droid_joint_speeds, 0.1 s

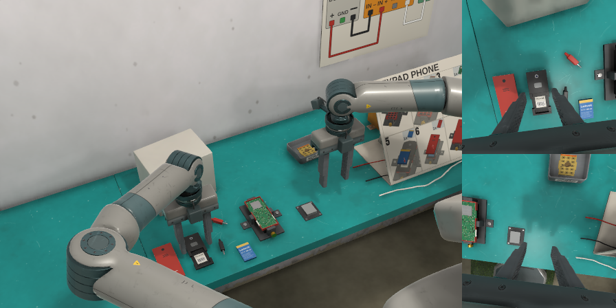R joints 100 22 -96 89 -80 88 -118, 644 -75 94, 0 0 -100, 7 -100 0, 56. L joints 105 49 -112 99 98 -78 51, 621 325 33, 0 0 -100, 7 -100 0, 59. Torso joints 569. Camera -277 481 1097, 73 -22 -65, -33 -94 -6

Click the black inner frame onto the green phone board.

[0.00, 0.00, 0.00, 0.00, 0.00, 0.00, 0.00, 0.57, -0.09, -0.02, -0.01, -0.02, -0.06, 0.07, 0.01, 0.54, 0.000]
